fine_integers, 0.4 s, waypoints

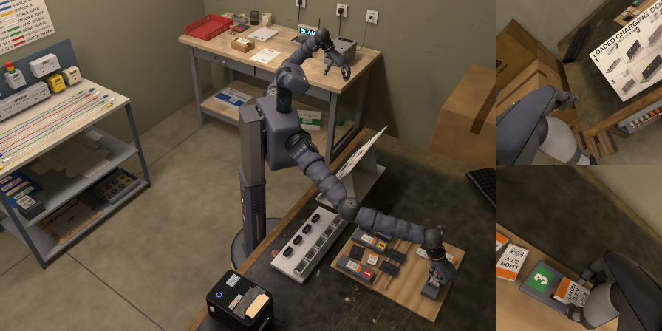R 428 -798 916, -9 15 -98, 59 -79 -18, 19, tips 15 23 124, 15 68 125, 7 45 63, -10 42 56, -22 41 51. L 421 249 1255, 0 0 -100, -65 76 0, 96, tips 15 12 123, 21 -106 124, 4 -106 125, -13 -107 122, -28 -104 102. Base. Camera -484 -1531 2362, 17 73 -66, 97 -26 -4
42761,-79808,91619,-28134,-9380,512,1894,1481,2277,12411,1479,6828,12540,672,4515,6291,-1044,4241,5601,-2186,4136,5107,42102,24926,125474,-10805,29475,35,9600,1510,1202,12308,2107,-10569,12422,400,-10622,12529,-1251,-10691,12154,-2810,-10441,10219,0,0,0

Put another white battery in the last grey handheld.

42689,-79780,90411,-28036,-9398,509,358,1599,3921,12031,1705,5294,12063,673,4524,6293,-1066,4265,5574,-2141,4136,5101,41994,25003,125491,-10802,29474,16,9600,1510,1201,12308,2107,-10566,12423,401,-10619,12530,-1250,-10691,12154,-2810,-10441,10220,5,2,-3
